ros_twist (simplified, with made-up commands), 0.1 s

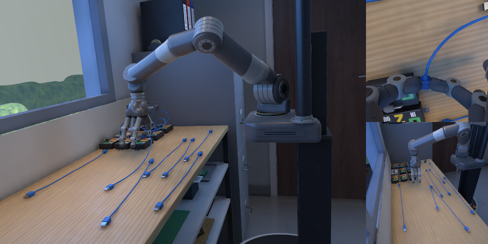R 611 152 62, -1 4 -100, 20 98 4, 9, tips 0 -19 157, 30 100 174, 0 13 160, -30 98 175. Base. Camera -11 1330 378, 33 -92 -19, -94 -32 -9

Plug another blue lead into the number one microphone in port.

twist: {linear: {x: 0.024, y: -0.027, z: 0.031}, angular: {x: -0.08, y: 0.73, z: 1.19}}
gripper: {position: 0.000}
thumb: {thumb_x: 0.000, thumb_y: 0.000, thumb_z: 0.000}
index: {index_x: 0.000, index_y: 0.000, index_z: 0.000}
middle: {middle_x: 0.000, middle_y: 0.000, middle_z: 0.000}
ring: {ring_x: 0.000, ring_y: -0.034, ring_z: 0.008}
cmd_vel: {linear: {x: 0.000, y: 0.000}, angular: {z: 0.00}}
